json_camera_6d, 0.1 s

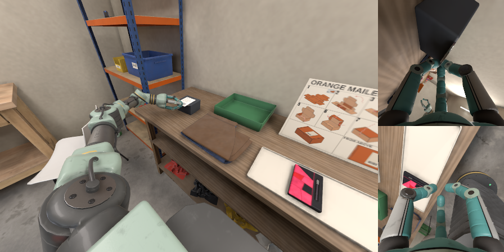R 428 208 197, 19 61 77, -71 63 -33, 20, tips 0 -18 146, 16 9 147, -16 9 147. L -56 -140 795, 94 10 32, -4 -91 41, 2, tips 0 8 148, 9 -5 148, -7 -4 148. Base. Head 41 37. Camera 452, 0 -79 -61
{"right": {"position": [0.428, 0.208, 0.197], "rotation": [0.681, 0.482, -0.551, -0.708, 0.627, -0.326], "gripper": 0.020, "thumb": [0.000, -0.018, 0.146], "index": [0.016, 0.009, 0.147], "middle": [-0.016, 0.009, 0.147]}, "left": {"position": [-0.056, -0.140, 0.795], "rotation": [-0.330, 0.396, 0.857, -0.039, -0.913, 0.406], "gripper": 0.002, "thumb": [0.000, 0.008, 0.148], "index": [0.009, -0.005, 0.148], "middle": [-0.007, -0.004, 0.148]}, "base": [0.000, 0.000, 0.000], "head": [0.723, 0.650]}

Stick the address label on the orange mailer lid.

{"right": {"position": [0.428, 0.208, 0.198], "rotation": [0.681, 0.484, -0.550, -0.708, 0.626, -0.326], "gripper": 0.020, "thumb": [0.000, -0.018, 0.146], "index": [0.016, 0.009, 0.147], "middle": [-0.017, 0.009, 0.147]}, "left": {"position": [-0.055, -0.141, 0.794], "rotation": [-0.330, 0.396, 0.857, -0.038, -0.913, 0.407], "gripper": 0.006, "thumb": [0.000, -0.012, 0.135], "index": [-0.019, 0.011, 0.127], "middle": [0.016, 0.009, 0.129]}, "base": [0.000, 0.000, 0.000], "head": [0.722, 0.650]}
